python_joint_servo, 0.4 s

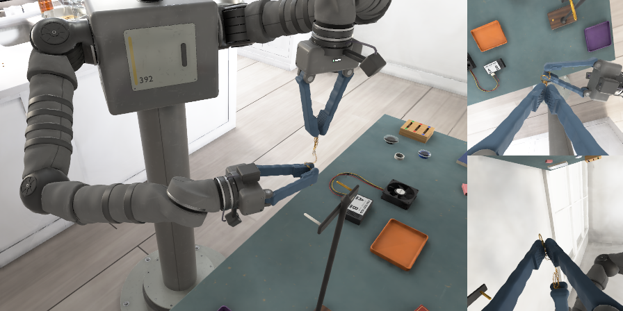R joints 53 17 -57 87 -70 42 105, 561 173 282, 5 100 0, -100 5 0, 1. L joints 112 34 -89 86 -121 132 4, 549 179 380, 0 0 -100, -2 -100 0, 0. Camera 1043 -197 746, -75 32 -58, 38 92 1
right.servo_j([0.925, 0.298, -0.986, 1.512, -1.222, 0.740, 1.832])
right.gripper.move(0.001)
left.servo_j([1.955, 0.595, -1.550, 1.495, -2.107, 2.304, 0.075])
left.gripper.move(0.000)

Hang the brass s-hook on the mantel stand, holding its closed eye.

right.servo_j([0.926, 0.296, -0.987, 1.511, -1.223, 0.740, 1.833])
right.gripper.move(0.000)
